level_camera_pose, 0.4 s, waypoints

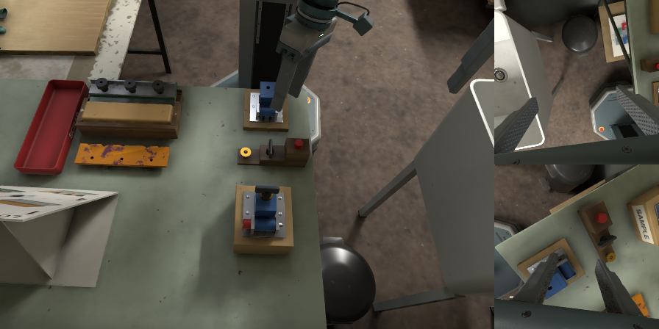R 102 536 456, -16 96 -22, -60 -27 -76, 62. L 394 356 332, 0 100 0, -100 0 9, 128. Base. Camera 1451, 3 88 48, 100 -4 0
R526634364484596478440473424062 L599589333500600500400500509128 B500500500

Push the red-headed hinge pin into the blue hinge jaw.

R530634353507585447409484462062
